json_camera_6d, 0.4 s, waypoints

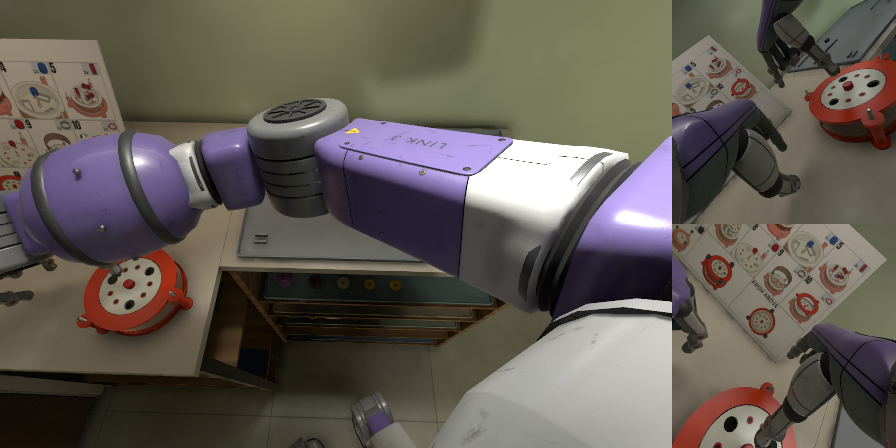R -348 19 500, 1 48 88, -27 -84 46, 70, tips 16 -11 123, 15 104 124, 6 43 74, -10 40 66. L -478 89 499, 10 34 94, -47 85 -26, 22, tips 15 -21 124, 15 -72 125, 6 -43 74, -10 -40 66. Base. Head -29 60. Camera 534, 0 -51 -86
{"right": {"position": [-0.348, 0.019, 0.500], "rotation": [-0.963, 0.241, -0.120, -0.269, -0.844, 0.464], "gripper": 0.070, "thumb": [0.016, -0.011, 0.123], "index": [0.015, 0.104, 0.124], "middle": [0.006, 0.043, 0.074], "ring": [-0.010, 0.040, 0.066]}, "left": {"position": [-0.478, 0.089, 0.499], "rotation": [0.879, 0.411, -0.242, -0.466, 0.847, -0.256], "gripper": 0.022, "thumb": [0.015, -0.021, 0.124], "index": [0.015, -0.072, 0.125], "middle": [0.006, -0.043, 0.074], "ring": [-0.010, -0.040, 0.066]}, "base": [0.000, 0.000, 0.000], "head": [-0.510, 1.041]}

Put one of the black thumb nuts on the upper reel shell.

{"right": {"position": [-0.338, 0.010, 0.505], "rotation": [-0.962, 0.245, -0.123, -0.274, -0.842, 0.465], "gripper": 0.061, "thumb": [0.015, -0.005, 0.124], "index": [0.015, 0.096, 0.125], "middle": [0.006, 0.043, 0.074], "ring": [-0.010, 0.041, 0.065]}, "left": {"position": [-0.479, 0.085, 0.487], "rotation": [0.883, 0.404, -0.238, -0.459, 0.849, -0.262], "gripper": 0.022, "thumb": [0.015, -0.021, 0.124], "index": [0.015, -0.072, 0.125], "middle": [0.006, -0.043, 0.074], "ring": [-0.010, -0.040, 0.066]}, "base": [0.000, 0.000, 0.000], "head": [-0.511, 1.040]}
